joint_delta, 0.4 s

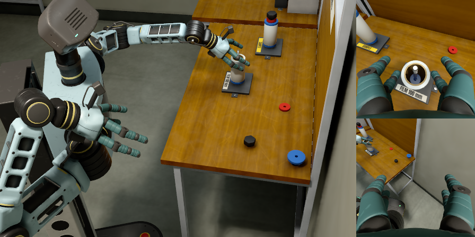R joints 99 136 -9 137 -28 91 -79, 182 -282 447, 77 15 -62, 27 -96 11, 112, tips 19 -66 131, 19 66 131, -19 66 131, -19 -66 131. L joints 35 61 -34 101 -134 53 -61, 627 349 127, 77 -4 -63, -6 -100 0, 99, tips 19 58 131, 19 -58 131, -19 -42 135, -19 43 135. Torso joints 699. Base. Camera 220 -1033 1156, 8 73 -68, 98 -17 -7

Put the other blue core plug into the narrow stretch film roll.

R501500499501499500500500 L592443489435548537416481t500491500i500511501m500495497r500504497 B500500500
